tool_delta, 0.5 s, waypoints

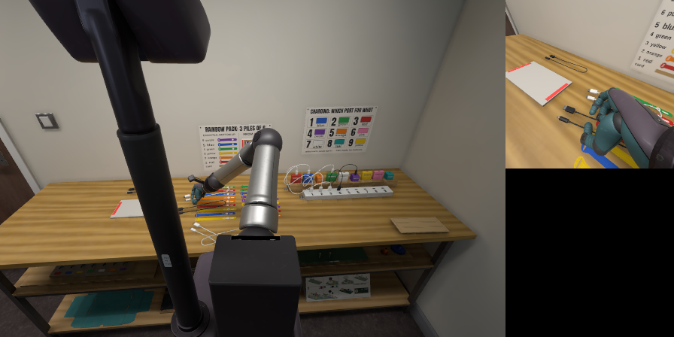R -307 752 920, -47 86 -17, -33 0 94, 7, tips 18 31 106, 18 63 108, 6 43 74, -10 40 66, -21 39 60. Base. Camera 823, 0 52 85, 100 0 0

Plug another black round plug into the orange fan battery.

R528509569487500495501t500500500i500500500m500500500l500500500 B500500500
